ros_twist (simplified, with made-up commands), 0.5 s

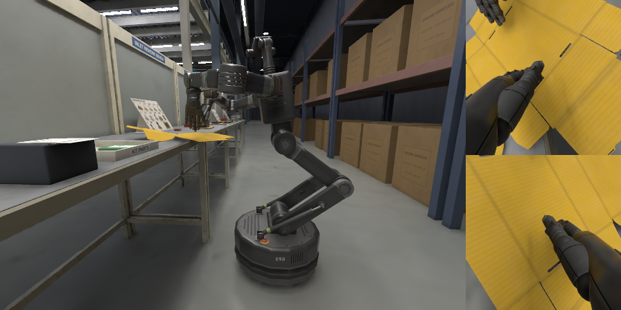R 437 -115 870, -16 -25 -96, 55 78 -30, 27, tips 56 104 74, 27 143 97, 4 149 107, -17 145 97, -40 124 84. L 417 240 884, -3 27 -96, -27 92 27, 28, tips 55 -104 74, 26 -140 101, 5 -154 102, -17 -145 97, -40 -123 85. Base. Camera 137 1257 938, 10 -98 -18, -99 -10 -2

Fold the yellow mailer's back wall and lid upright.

right_twist: {linear: {x: 0.121, y: -0.070, z: 0.037}, angular: {x: -0.13, y: 0.07, z: 0.33}}
right_gripper: {position: 0.030}
right_thumb: {thumb_x: 0.000, thumb_y: 0.000, thumb_z: 0.000}
right_index: {index_x: 0.000, index_y: 0.000, index_z: 0.000}
right_middle: {middle_x: 0.000, middle_y: 0.008, middle_z: -0.010}
right_ring: {ring_x: 0.000, ring_y: 0.000, ring_z: 0.000}
right_little: {little_x: 0.000, little_y: 0.000, little_z: 0.000}
left_twist: {linear: {x: -0.049, y: 0.038, z: 0.012}, angular: {x: 0.10, y: -0.11, z: -0.67}}
left_gripper: {position: 0.028}
left_thumb: {thumb_x: 0.000, thumb_y: 0.000, thumb_z: 0.000}
left_index: {index_x: 0.000, index_y: 0.000, index_z: 0.000}
left_middle: {middle_x: 0.000, middle_y: 0.000, middle_z: 0.000}
left_ring: {ring_x: 0.000, ring_y: 0.000, ring_z: 0.000}
left_little: {little_x: 0.000, little_y: 0.000, little_z: 0.000}
cmd_vel: {linear: {x: 0.000, y: 0.000}, angular: {z: 0.000}}
